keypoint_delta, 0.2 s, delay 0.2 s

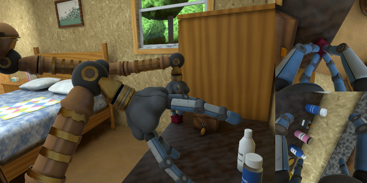R 124 235 397, 84 54 -9, 40 -71 -57, 195, tips 0 -110 179, 109 0 179, 0 109 179, -109 0 179. L 193 407 995, 0 100 0, -76 0 -65, 21, tips 0 20 179, 20 0 179, 0 -20 179, -20 0 179. Camera 473, -2 27 96, 100 7 0

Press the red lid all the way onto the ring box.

R500500500t500500500i500500500m500500500r500500500 L480477500504505481556490525t500519500i519500500m500481500r481500500
